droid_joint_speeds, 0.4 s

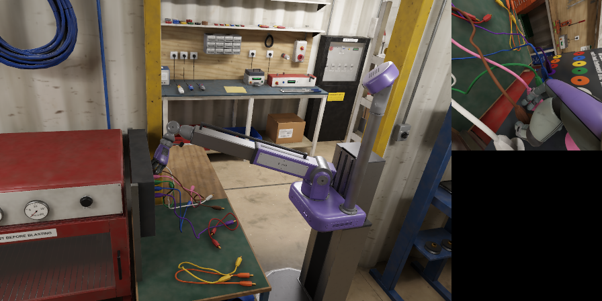R joints 19 102 293 34 -83 -119, 866 -183 292, 54 -20 -82, 6 98 -20, 33, tips 16 23 121, 23 72 123, 6 70 122, -8 29 71, -18 31 63. Torso joints 703. Base. Camera 988 1286 1157, -28 -85 -45, -96 28 8

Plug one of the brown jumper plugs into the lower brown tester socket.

[0.00, 0.03, -0.014, -0.02, 0.00, 0.05, 0.66, -0.001, 0.009, 0.002, 0.000, 0.000, 0.000, 0.000, -0.001, 0.002, -0.003, 0.003, 0.009, 0.000, 0.000, 0.010, 0.001, 0.000, 0.000, 0.000]
